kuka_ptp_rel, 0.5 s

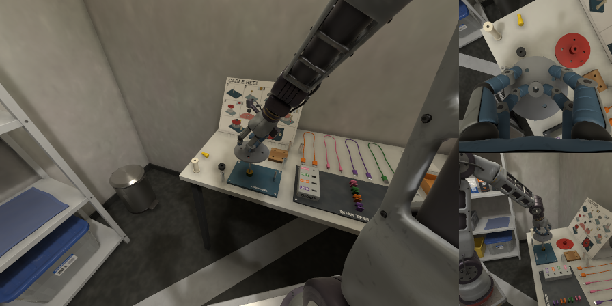R joints 6 8 126 37 29 20, 795 19 164, 38 25 -89, 55 -83 0, 43, tips 18 -29 147, 18 30 146, -18 19 148, -18 -18 148. Torso joints 331. Base. Head -10 39. Camera 322 175 514, 77 -14 -63, -17 -98 0

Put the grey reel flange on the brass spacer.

PTP_REL {A1 0.05, A2 0.22, A3 0.24, A4 0.49, A5 -0.34, A6 -0.61}
GRIP(42.9)
